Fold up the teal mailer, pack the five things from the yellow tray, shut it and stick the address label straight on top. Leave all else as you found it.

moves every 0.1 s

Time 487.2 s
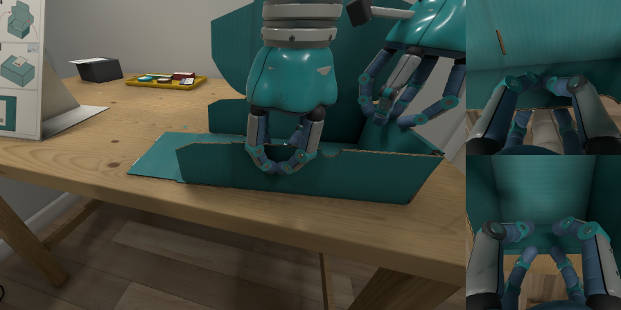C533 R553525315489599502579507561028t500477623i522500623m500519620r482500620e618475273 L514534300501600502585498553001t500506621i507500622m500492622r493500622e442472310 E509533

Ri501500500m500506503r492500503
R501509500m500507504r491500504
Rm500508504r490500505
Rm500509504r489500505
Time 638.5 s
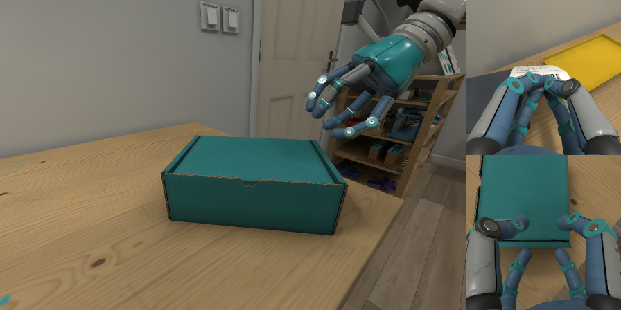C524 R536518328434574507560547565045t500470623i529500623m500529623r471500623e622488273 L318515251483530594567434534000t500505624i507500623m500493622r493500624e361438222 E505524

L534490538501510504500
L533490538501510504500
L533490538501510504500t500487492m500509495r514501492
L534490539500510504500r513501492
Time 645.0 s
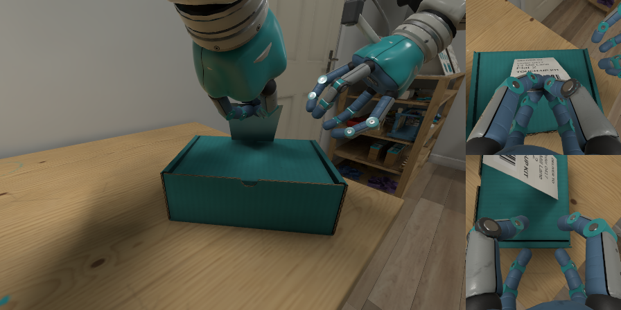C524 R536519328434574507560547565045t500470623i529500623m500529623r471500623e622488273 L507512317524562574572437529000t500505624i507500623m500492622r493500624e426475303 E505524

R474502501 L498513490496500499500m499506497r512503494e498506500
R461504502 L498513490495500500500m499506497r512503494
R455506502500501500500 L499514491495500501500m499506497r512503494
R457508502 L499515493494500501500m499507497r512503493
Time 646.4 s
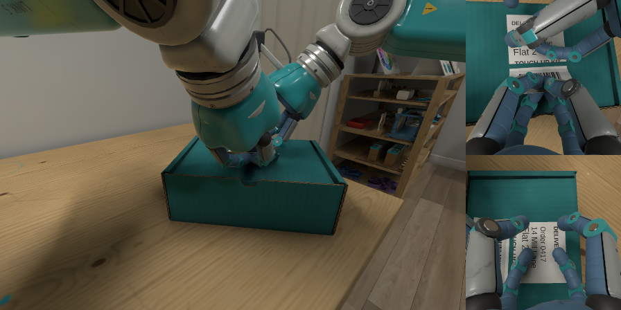C524 R506526330434574508560547565041t500470624i529500623m500525622r474500622e601493286 L506525311524575561573444540000t500505624i507500623m500492622r492500624e425482303 E505524

Rm500509503r493500503 Lt500496498i496500498m500502499r503501498
Rm500510503 L500499501t500501500i501500500m500499500r499500500
Rm500511503r492500503 Lt500502500i502500500m500498500r498500500
Rm500512503r491500503 Lt500503500i503500500m500497500r497500500
Rr490500503 Lt500504499i504500499m500496500r495500500
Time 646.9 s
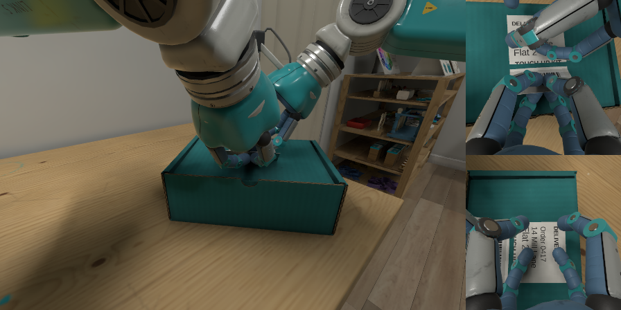C524 R506526330434574508560547565041t500470624i529500623m500525622r474500622e601493286 L506525312524575561573444540005t500508624i510500624m500489623r491500623e425482303 E505524

Rm500514504 Lt500512499i509500499m500489500r488500500
Rr489500503 Li507500500m500492501r487500500
Rm500515504r488500503 Lt500507499m500496500r487500500
Rm500516504 Lt500501500r488500501
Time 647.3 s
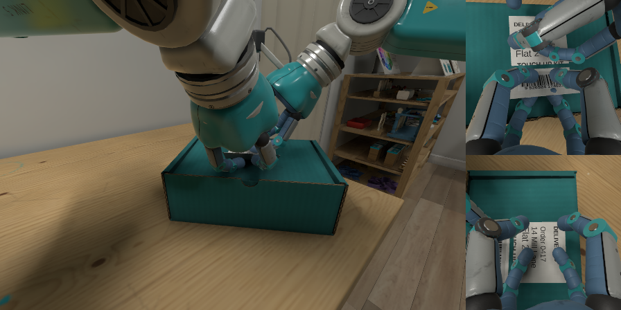C524 R506526330434574508560547565041t500470624i529500623m500525622r474500622e601493286 L505526312523575561573445540023t500519623i517500623m500482623r485500621e425482303 E505524

Rm500517504r487500503 Lr488500501
Rm500518504r486500504 L502496498r489500502
Rm500519504 L502495497r489500503
Rm500520504r485500504 L502494496
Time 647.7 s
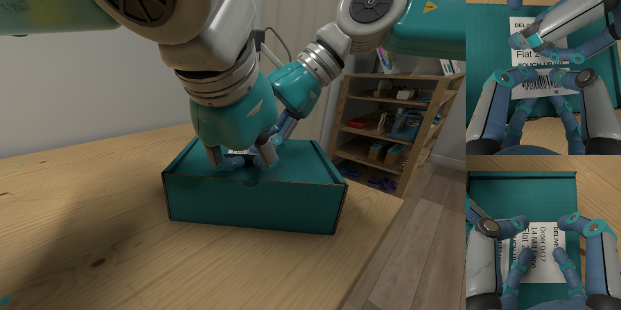C524 R506526330434574508560547565042t500470624i529500623m500525622r474500623e601493286 L505525312523575561573445540022t500518623i517500623m500482623r481500622e424481303 E505524

Rm500520503r485500503 L500494494r491500503
Rm500521503r484500503 L498494491m500500501r492500503
Rm500522503 L495493488
Rr484500503 L493492485r497500501
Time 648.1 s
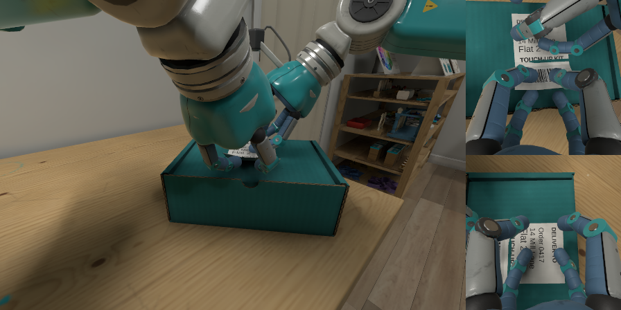C524 R506526330433574508560547565044t500470624i529500623m500528623r472500623e601493286 L504523308524575561573444539022t500518623i517500623m500482624r474500625e424481303 E505524

R501511499499500500500r484500502 L490492488r504500499
Rm500521502 L491492490r507500499
L493492491r507500498
L496495495
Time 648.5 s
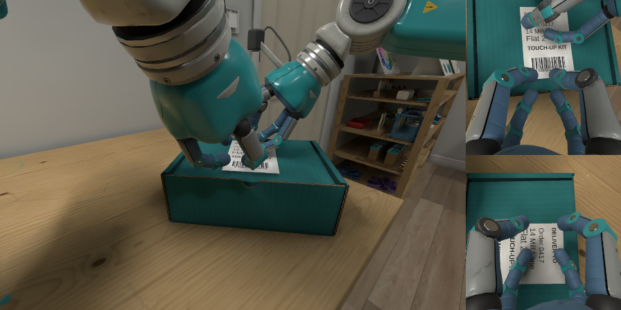C524 R506526330433574509560547565044t500470624i529500623m500528623r472500623e601493286 L500520304524575561573444539022t500518623i517500623m500482624r480500624e422480303 E505524

Rm500522503r484500502 L498498499
hold
Lr501500500
Rm500522503
Rr484500503
Rm500523503 L500500501
Rr483500503 L501500502
hold
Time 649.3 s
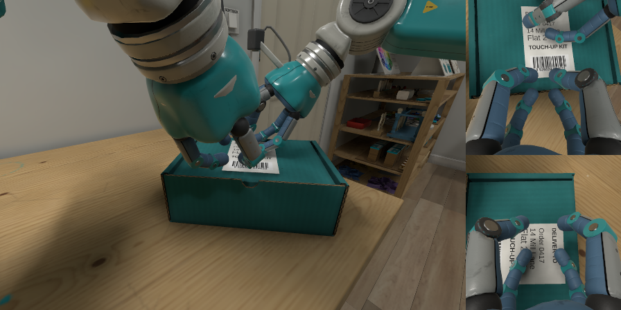C524 R506526330433574509560547565045t500470624i529500623m500528623r471500623e601493286 L500521304524575561573444540022t500518623i517500623m500482624r482500623e422480303 E505524

Rm500523503
hold
Rm500524503r483500502
R502505499t500493500i507500500m500532500r475500501 L493496503500503500500
R502494497499499499500m500534500r473500500 L481490509499509499500
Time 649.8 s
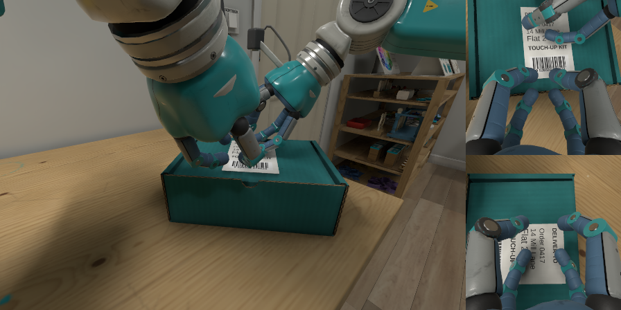C524 R505525330433574508560547565048t500469624i531500623m500531623r468500623e601493286 L499520305525575561574445538022t500518623i517500623m500482624r482500623e420479303 E505524

R501489492498499493500i506500500m500533499r475500500 L468485515497515497500
R500491486497499482500m500525498r483500499 L458480518496519496500e416477471
R499496482496500473500m500510498r502500499 L452477519496521496500e412471457
R498498481496500469500m500495500r514500500 L451476519497523496500
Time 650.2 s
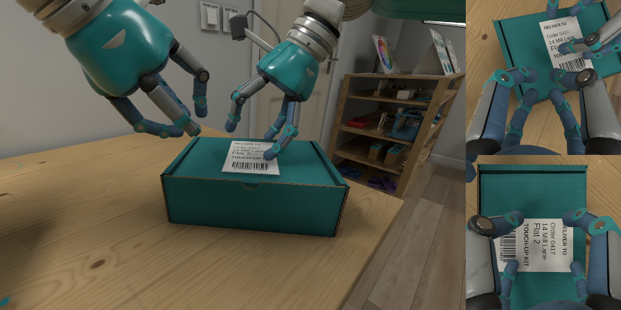C524 R506523325452588505569534564084t500463624i536500623m500561623r445500623e596482290 L483513311543577548579442522022t500518623i517500623m500482624r482500623e388471290 E505524

R498500481496500469500m500480501r517500500 L452476518497522497500
R499501482497500470500m500479501 L454475516498521499500
R499504485497500475500m500484500r507500500 L456473512499521502500
R499512490498500484500 L455471506501521506500
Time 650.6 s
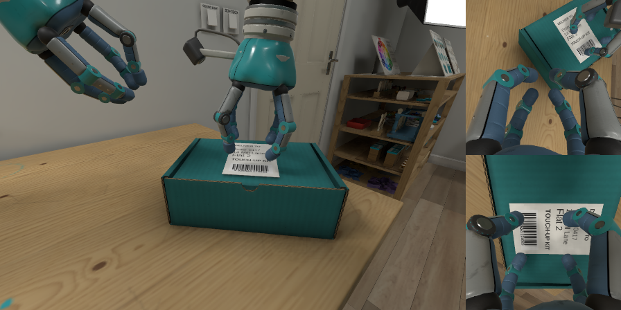C524 R507525318493600501577505563064t500463623i536500623m500541624r461500624e579471294 L464504318556577530581442499022t500518623i517500623m500482624r482500623e369460270 E505524

R500518495499500492500 L455469499504521511500
R500517498 L456468492506521516500
R500512499 L457467487508520520500
Rr501500500 L458467484510518522500
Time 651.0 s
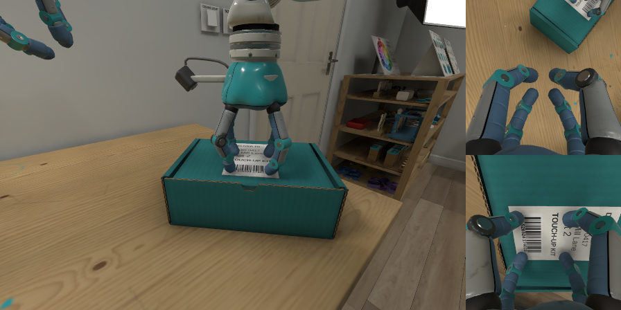C524 R507530317500600501577499563061t500463624i536500623m500537623r463500623e575473295 L444490315546586522587462469022t500518623i517500623m500482624r482500623e363453259 E505524

R500506499 L458468484511517523500
R500497500 L459468484511518523500
R501492506i501500501 L458467484510518523500
R502492519 L459467483511517523500
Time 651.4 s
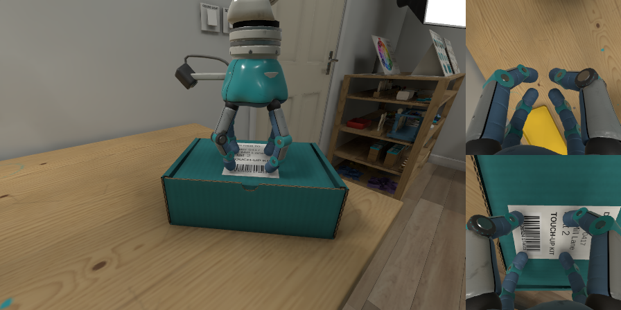C524 R507529318500600500577499563060t500463624i537500623m500537623r463500623e575472295 L426477308522594528583498444022t500518623i517500623m500482624r482500623e361446248 E505524

R503496527 L462470484510515522500
R502501524 L469476487508513518500
R502505516 L478483491506509512500
R501509506 L489491495503504506500
